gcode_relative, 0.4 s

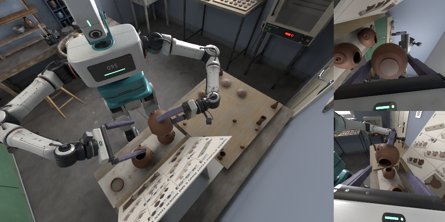R 457 -2 244, -13 87 -48, 99 6 -16, 128. L 431 121 229, -3 -99 -12, 23 -13 96, 126. Base. Camera 766 70 836, -53 13 -84, 37 93 -9

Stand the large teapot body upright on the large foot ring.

T1 G91 G1 X-9.8 Y4.3 Z10.2 A10.9 B5.8 C-4.8 S128.0
T2 G91 G1 X8.3 Y-31.8 Z7.0 A-6.1 B1.5 C1.6 S116.1
